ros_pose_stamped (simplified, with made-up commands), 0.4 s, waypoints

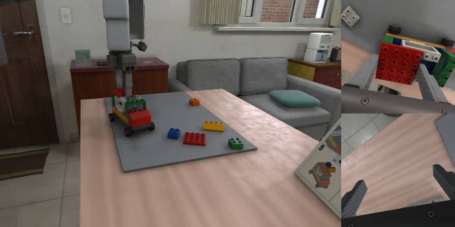R 456 -75 1162, 0 0 -100, 0 100 0, 110. L 347 390 950, 0 0 -100, 57 -82 0, 63. Base. Camera 510 -375 1184, -1 92 -38, 100 2 2
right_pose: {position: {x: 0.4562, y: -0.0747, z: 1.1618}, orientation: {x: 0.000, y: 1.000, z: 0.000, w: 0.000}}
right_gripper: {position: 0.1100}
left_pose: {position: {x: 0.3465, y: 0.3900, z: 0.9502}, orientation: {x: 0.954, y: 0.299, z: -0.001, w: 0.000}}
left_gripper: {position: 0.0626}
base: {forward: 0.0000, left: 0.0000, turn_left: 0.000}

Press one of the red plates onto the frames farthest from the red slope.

right_pose: {position: {x: 0.4569, y: -0.0741, z: 1.1615}, orientation: {x: 0.000, y: 1.000, z: 0.000, w: 0.000}}
left_pose: {position: {x: 0.3465, y: 0.3916, z: 0.9409}, orientation: {x: 0.954, y: 0.299, z: -0.001, w: 0.000}}
left_gripper: {position: 0.0506}
base: {forward: -0.0001, left: 0.0000, turn_left: 0.000}
